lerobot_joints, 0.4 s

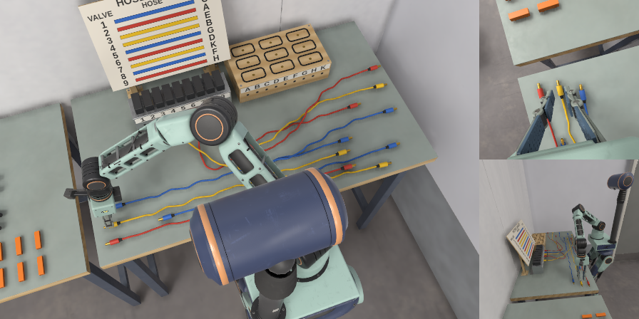R joints -22 52 50 91 -43 48 -6, 342 499 70, -1 20 -98, 100 0 -1, 26. Torso joints 381. Base. Camera -208 216 1295, 44 -12 -89, -32 -95 -3
{"j1.pos": -21.7, "j2.pos": 51.7, "j3.pos": 50.4, "j4.pos": 91.0, "j5.pos": -42.7, "j6.pos": 48.0, "j7.pos": -5.7, "grip.pos": 19, "t1.pos": 381.0, "forward.pos": 0.0, "left.pos": 0.0, "turn_left.pos": 0.0}

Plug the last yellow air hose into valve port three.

{"j1.pos": -22.8, "j2.pos": 54.2, "j3.pos": 47.0, "j4.pos": 92.8, "j5.pos": -45.2, "j6.pos": 43.1, "j7.pos": -4.3, "grip.pos": 19, "t1.pos": 381.1, "forward.pos": 0.1, "left.pos": 0.0, "turn_left.pos": 0.0}
